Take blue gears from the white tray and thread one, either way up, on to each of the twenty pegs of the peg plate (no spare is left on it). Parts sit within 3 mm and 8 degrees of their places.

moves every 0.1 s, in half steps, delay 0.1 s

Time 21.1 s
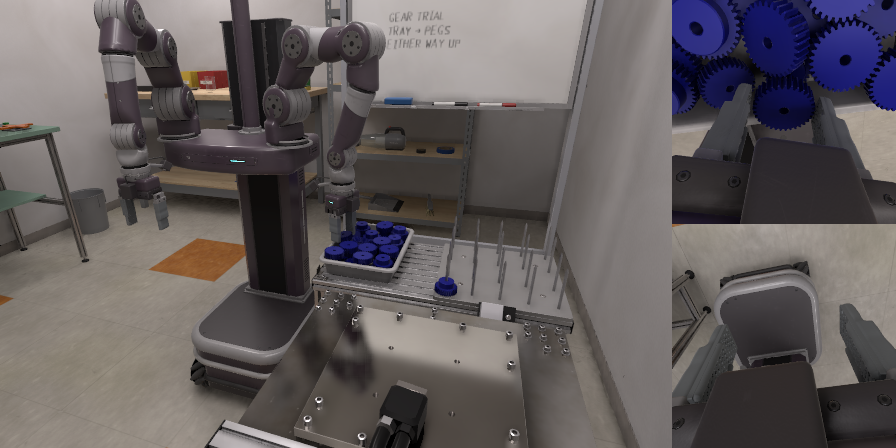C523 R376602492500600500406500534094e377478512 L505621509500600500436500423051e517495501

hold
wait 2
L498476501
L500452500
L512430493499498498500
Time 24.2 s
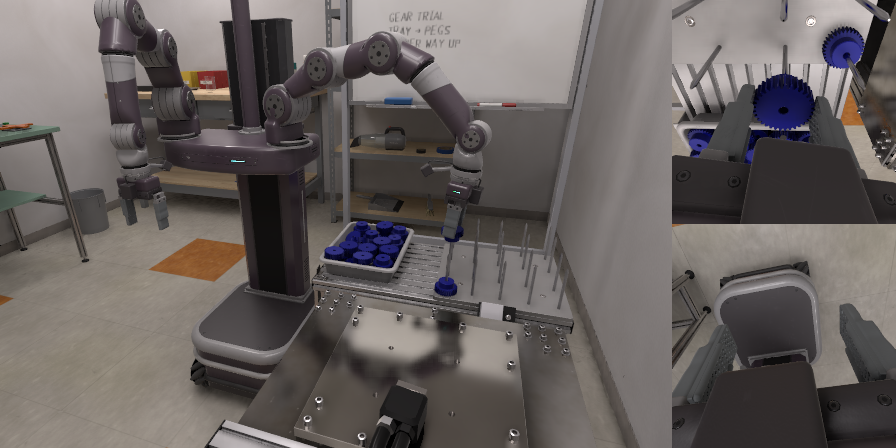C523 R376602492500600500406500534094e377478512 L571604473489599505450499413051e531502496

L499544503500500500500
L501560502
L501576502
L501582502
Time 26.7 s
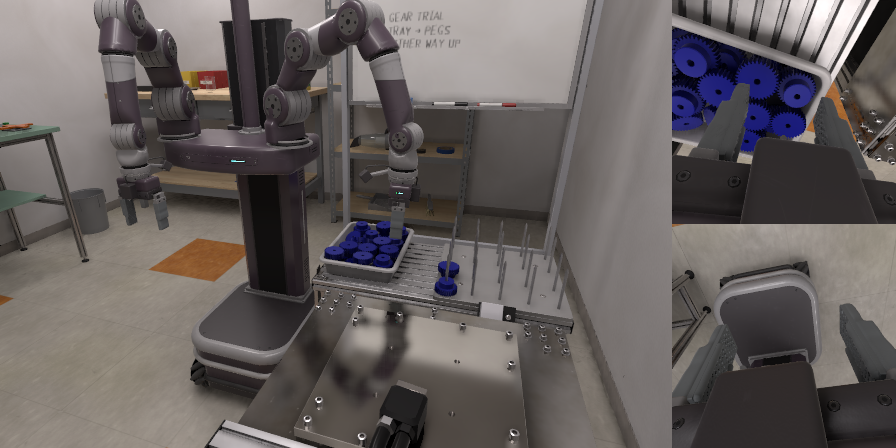C523 R376602492500600500406500534094e377478512 L535604479495600501483501402060e514484497

L387498520499470498500
L389498520499470498500
L393498520501470497500
L409498517501474497500
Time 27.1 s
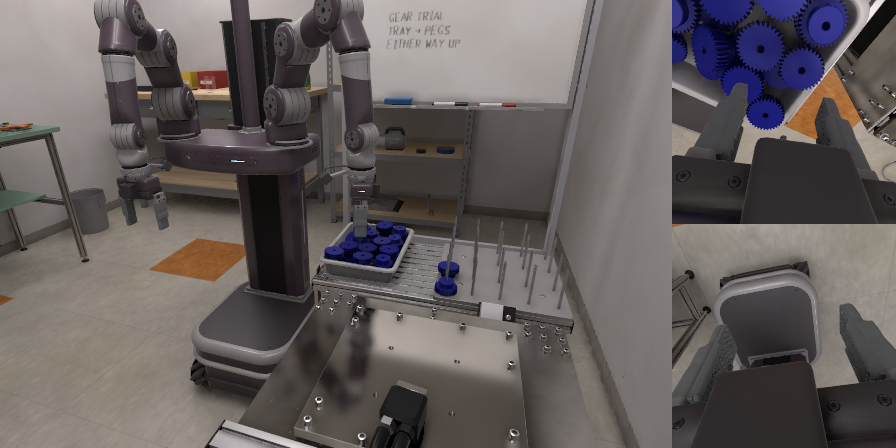C523 R376602492500600500406500534094e377478512 L512604483498600500504500400063e503479495

L436496512499482498500
L466496506
L486496504498496501500
hold
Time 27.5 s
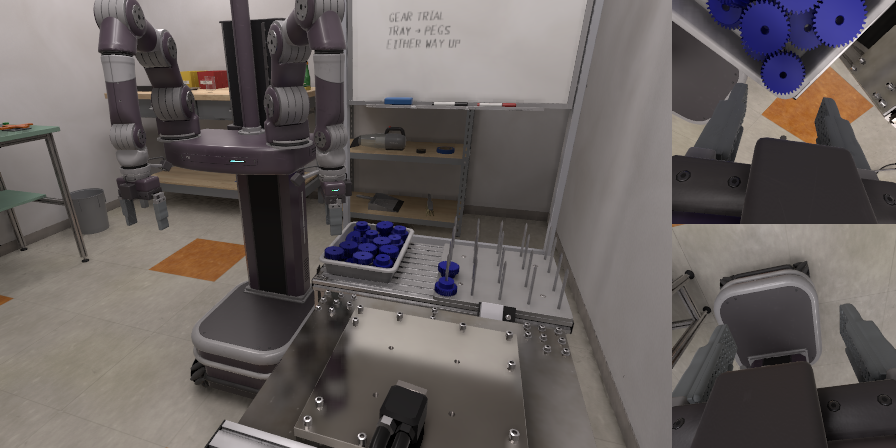C523 R376602492500600500406500534094e377478512 L498604486501600500517500402063e494477493

hold
L500518500
L503540501500500500497
L503552503
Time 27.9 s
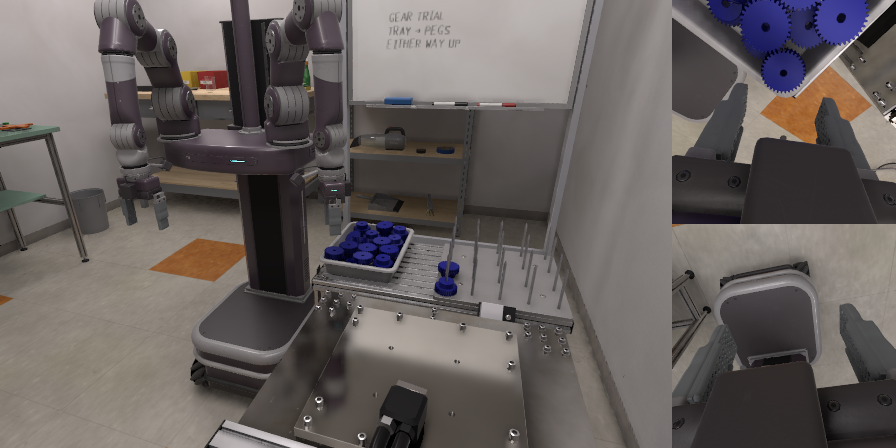C523 R376602492500600500406500534094e377478512 L498606486500600500518500402063e493479494

L503552503500500500500
L501544502
L500534500
L498528501
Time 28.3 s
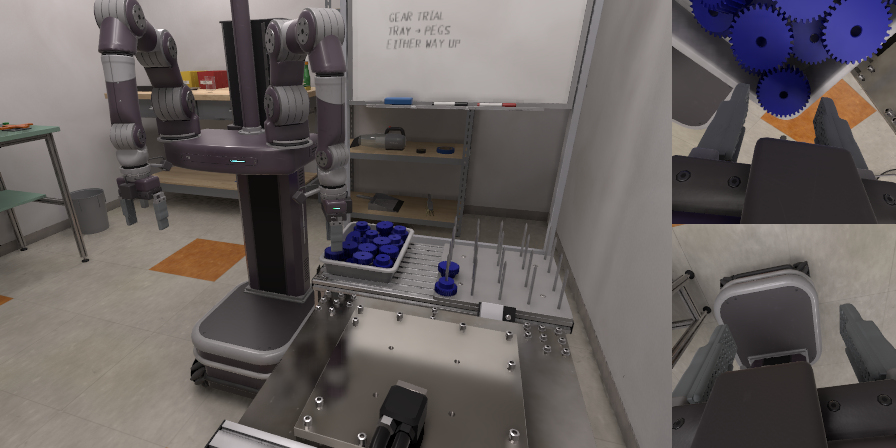C523 R376602492500600500406500534094e377478512 L499617486500600500518500402060e494490493

L499526503
L501514502
hold
L498498501
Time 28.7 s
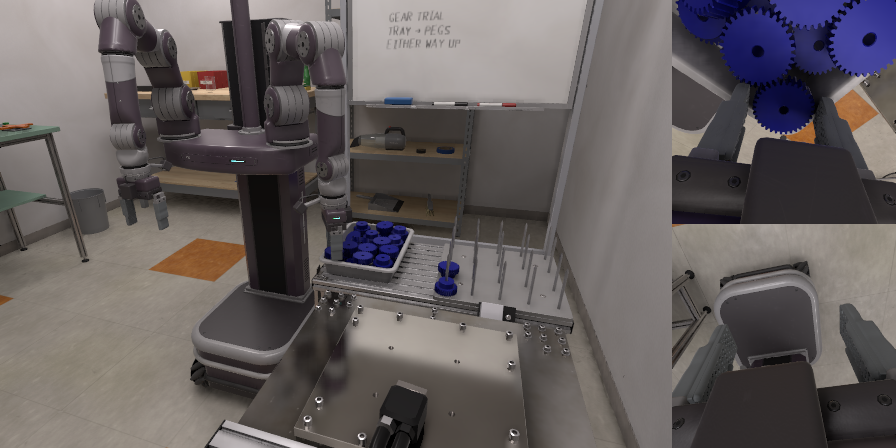C523 R376602492500600500406500534094e377478512 L499622486500600500518500402060e494495493

L499498503500500500483
hold
hold
L498498501
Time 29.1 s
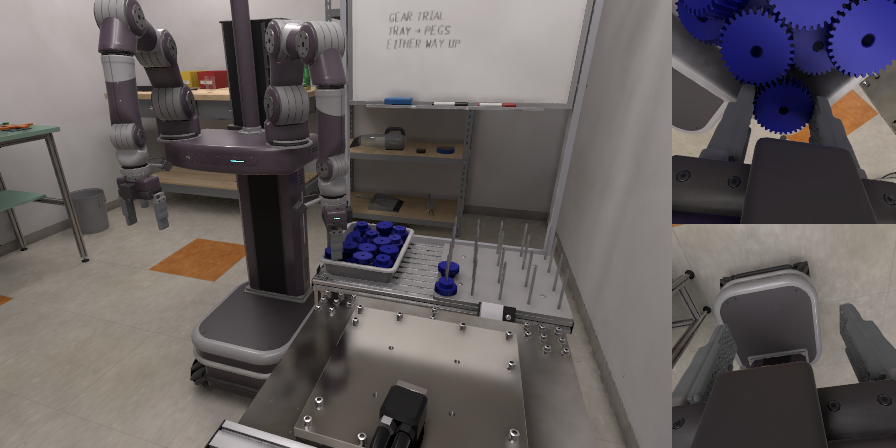C523 R376602492500600500406500534094e377478512 L499622486500600500518500402050e494495493

hold
L498498501500500500490
hold
hold
hold
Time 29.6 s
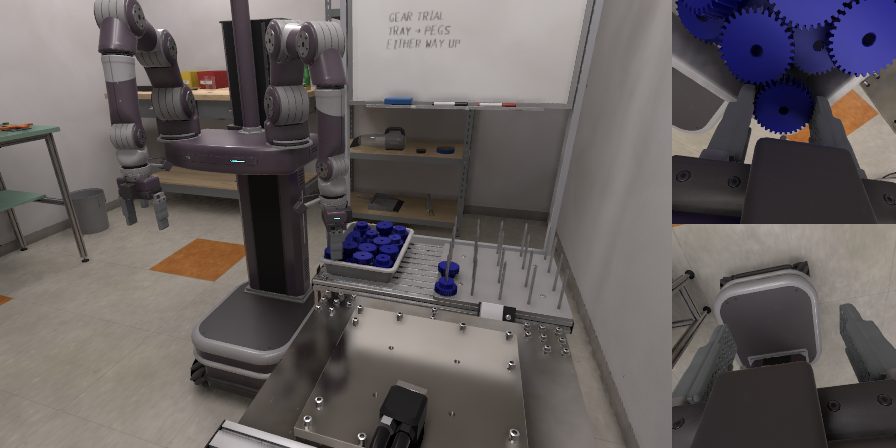C523 R376602492500600500406500534094e377478512 L499622486500600500518500402050e494495493

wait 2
L500474500
L503450501e492454521
Re501500502 L519430505500502500500e498438527
R499498503 L543426508
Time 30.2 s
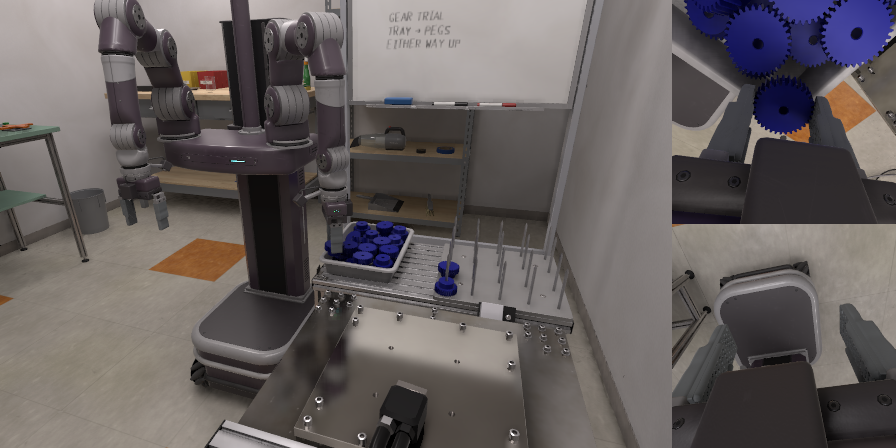C523 R376602492500600500406500534094e377478512 L500616486500600500518500402050e493491495

L572444510501504497500
L597470513501506497500
L612482513501508497500
L615484514501508497500
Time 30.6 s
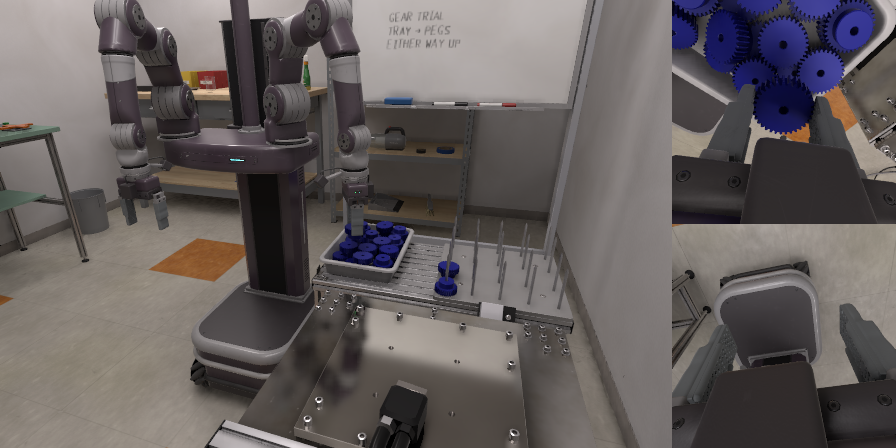C523 R376602492500600500406500534094e377478512 L515606488500600500514500401050e499482502

L613484514501508497500
L613484514500506496500
L613482514500506496500
L612482513500508496500
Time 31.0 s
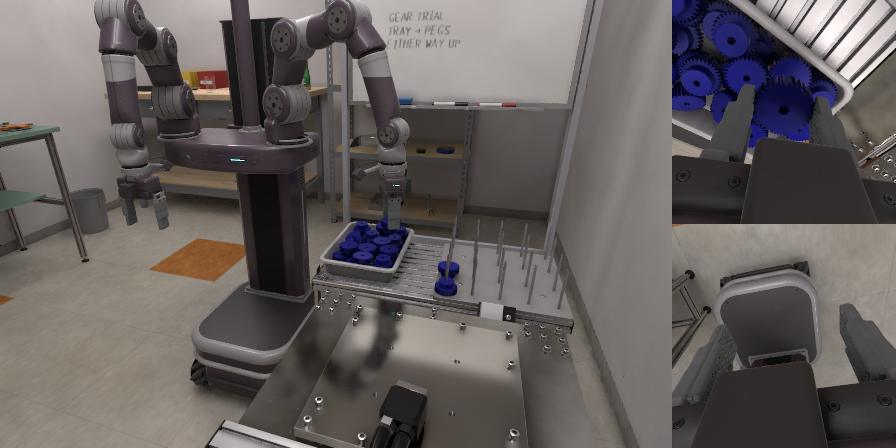C523 R376602492500600500406500534094e377478512 L539603490501600499509499400050e509483506

L612484513501508497500
L612486513501506497500
L613490515500506496500
L608494514500506496500
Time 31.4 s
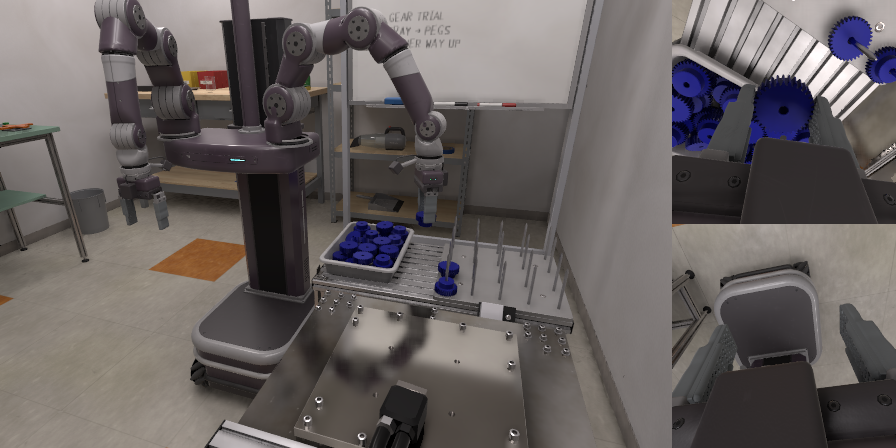C523 R376602492500600500406500534094e377478512 L562601492502600499504499400050e520487509

L588496512500506496500
L563498510
L535498507
hold
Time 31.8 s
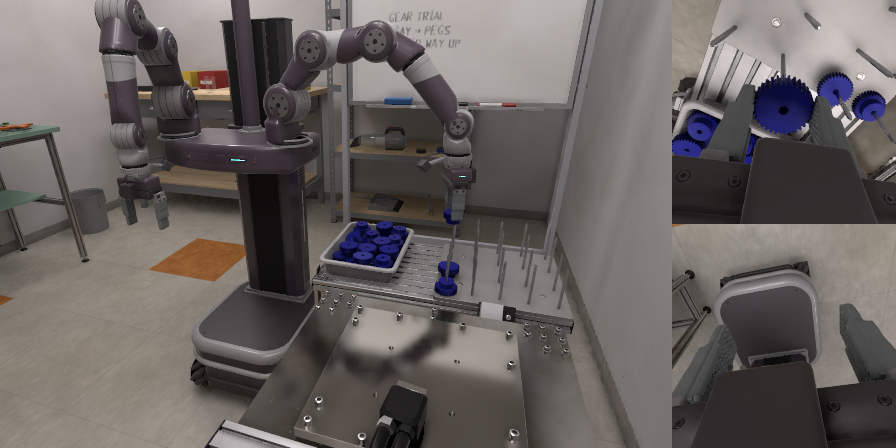C523 R376602492500600500406500534094e377478512 L578600495503600499501499400050e528494511

hold
L498496501500502500500
hold
hold
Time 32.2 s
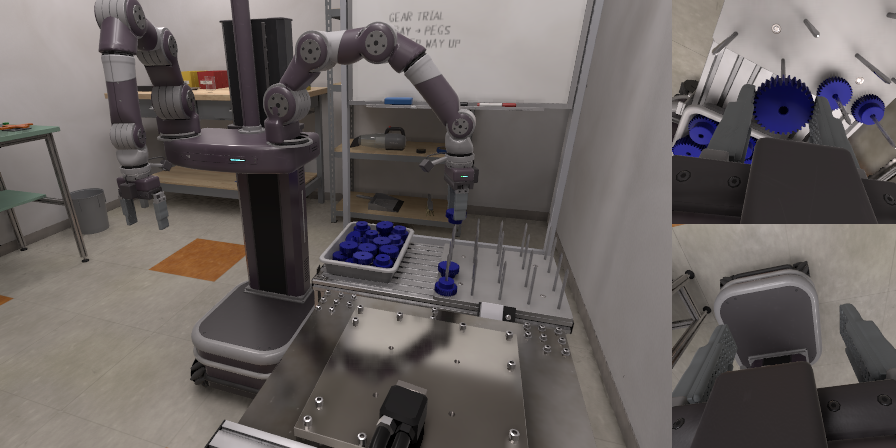C523 R376602492500600500406500534094e377478512 L579600495503600499500499400050e529495511

L498510501501500497500
L497522499500500496500
L496528500
L498528501
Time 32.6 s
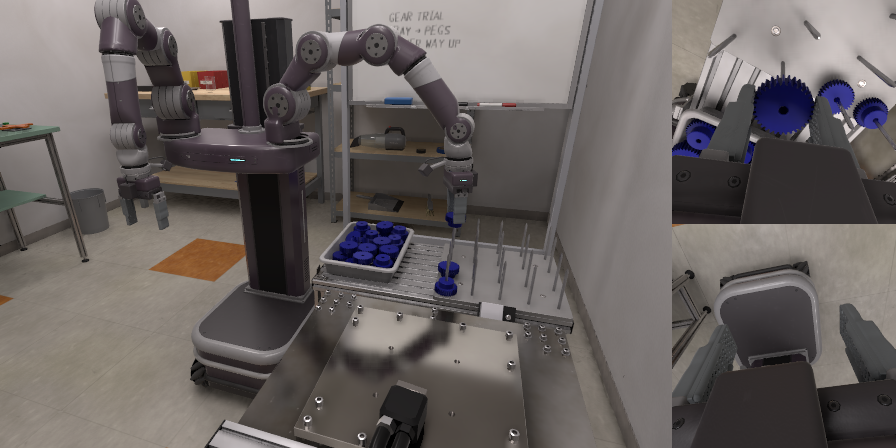C523 R376602492500600500406500534094e377478512 L579603494505600500500500400050e529496511

L498542501
L498558501
L498578501
L501586502
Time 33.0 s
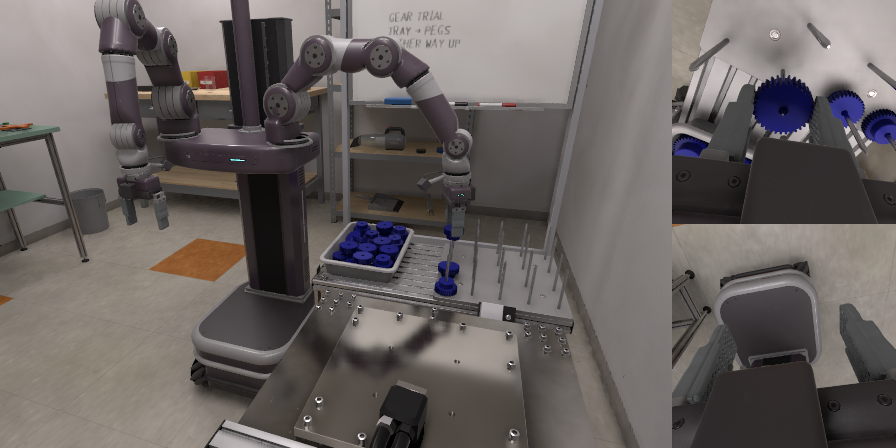C523 R376602492500600500406500534094e377478512 L579614494505600500500500400050e532503510

L499572503
L498548501501498497510
L498522501501498497509
L498506501499500498500
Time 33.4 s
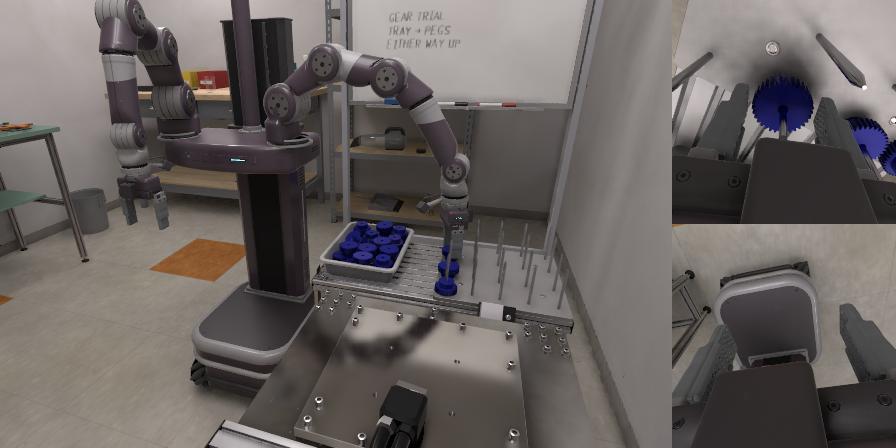C523 R376602492500600500406500534094e377478512 L578628495505600501501500400060e535514509

hold
hold
L500498500
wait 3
L498474501
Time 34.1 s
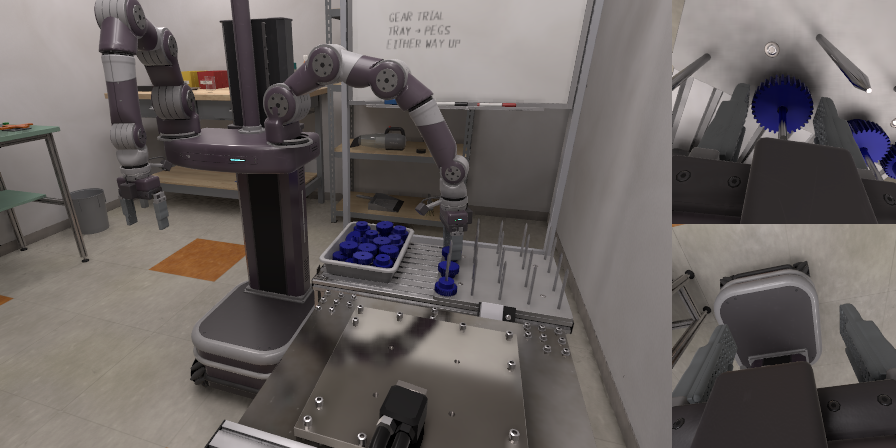C523 R376602492500600500406500534094e377478512 L579628494506600500501500400059e535515509

L498446501
L499418503
L490406507501500502497
L469412520501496502497
